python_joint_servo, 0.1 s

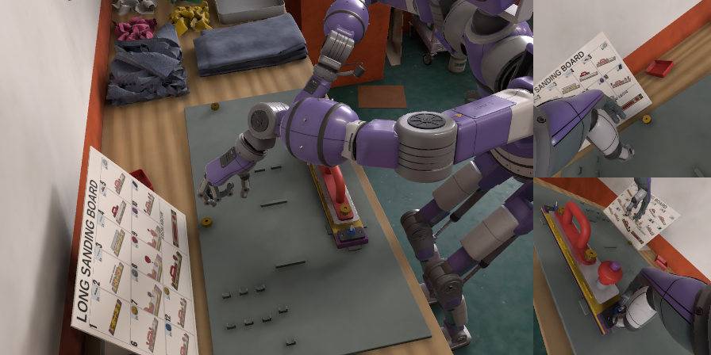R joints 95 74 -85 134 49 -51 41, 425 -187 54, 1 0 -100, 87 49 1, 9, tips 15 31 124, 16 65 125, 7 45 63, -10 42 56. L joints 127 25 -105 73 70 -58 58, 684 95 138, -1 0 -100, -100 0 1, 51, tips 15 -16 124, 24 -82 125, 6 -82 125, -10 -40 66. Torso joints 398. Base. Camera 695 855 915, -9 -71 -70, -98 19 -7
right.servo_j([1.665, 1.296, -1.485, 2.339, 0.858, -0.895, 0.723])
right.gripper.move(0.009)
right.move_thumb(0.015, 0.031, 0.124)
right.move_index(0.016, 0.065, 0.125)
right.move_middle(0.007, 0.045, 0.063)
right.move_ring(-0.010, 0.042, 0.056)
left.servo_j([2.217, 0.434, -1.841, 1.282, 1.225, -1.006, 1.007])
left.gripper.move(0.051)
left.move_thumb(0.015, -0.016, 0.124)
left.move_index(0.024, -0.082, 0.125)
left.move_middle(0.006, -0.082, 0.125)
left.move_ring(-0.010, -0.040, 0.066)
torso.move(0.398)
base.move(0.000, 0.000, 0.000)

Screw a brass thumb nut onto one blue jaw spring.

right.servo_j([1.738, 1.320, -1.442, 2.362, 0.969, -0.953, 0.695])
right.gripper.move(0.022)
right.move_thumb(0.015, 0.022, 0.124)
right.move_index(0.015, 0.073, 0.125)
right.move_middle(0.006, 0.045, 0.070)
right.move_ring(-0.010, 0.041, 0.061)
left.servo_j([2.125, 0.232, -1.833, 0.932, 1.280, -0.924, 0.863])
left.gripper.move(0.043)
left.move_thumb(0.015, -0.018, 0.124)
left.move_index(0.024, -0.077, 0.125)
left.move_middle(0.006, -0.077, 0.125)
left.move_ring(-0.010, -0.040, 0.065)
torso.move(0.397)
